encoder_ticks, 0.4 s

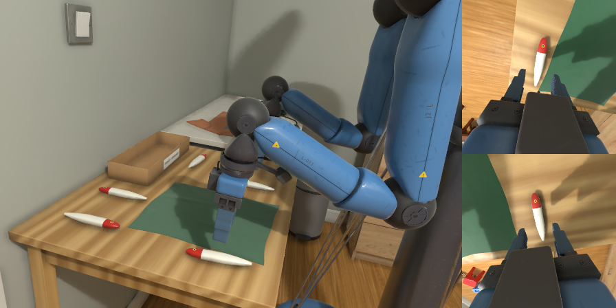R joints -23 -8 126 0 -113 21, 363 -95 856, 9 4 -100, 5 -100 -3, 54. L joints 13 -16 133 0 -113 -4, 329 274 857, 8 2 -100, 16 -99 -1, 54. Torso joints 660. Base. Camera 170 798 1220, 28 -89 -36, -94 -33 11
1784,1961,3482,2048,767,2282,54,2198,1870,3563,2048,768,2001,54,660,0,0,2048

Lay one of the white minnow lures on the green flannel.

1784,1960,3481,2048,767,2282,54,2197,1876,3523,2048,776,2002,38,660,0,0,2048
